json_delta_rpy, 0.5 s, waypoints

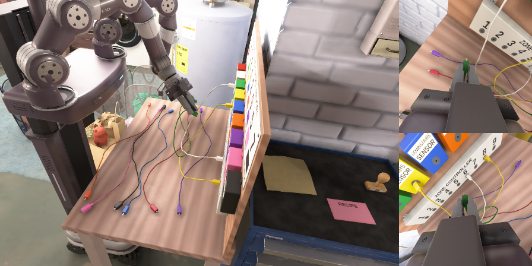R 447 60 233, 66 -29 -69, -55 -81 -19, 13. L 401 300 136, 73 5 -68, 27 -94 22, 13. Base. Camera 566 -735 769, -8 77 -63, 98 17 8

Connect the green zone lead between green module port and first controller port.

{"right": {"position": {"x": 29.5, "y": 125.7, "z": 26.2}, "rotation": {"roll": 3.2, "pitch": -1.5, "yaw": 24.3}, "grip": 0.00}, "left": {"position": {"x": 83.5, "y": -7.2, "z": -24.0}, "rotation": {"roll": -2.0, "pitch": -0.5, "yaw": -14.1}, "grip": 0.00}, "base": {"forward": -0.1, "left": 0.0, "turn_left": 0.0}}
